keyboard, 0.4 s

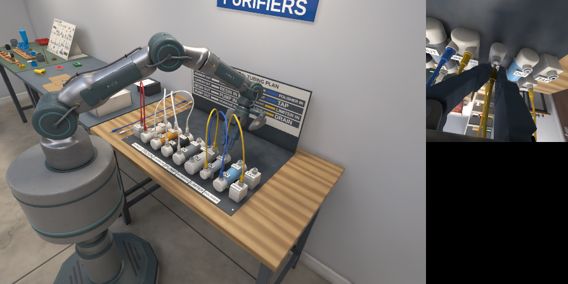R 87 624 860, -33 85 -41, 75 -3 -66, 12. Base. Camera 727, 2 57 82, 100 -4 0

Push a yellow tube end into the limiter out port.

> a1 f21 x12
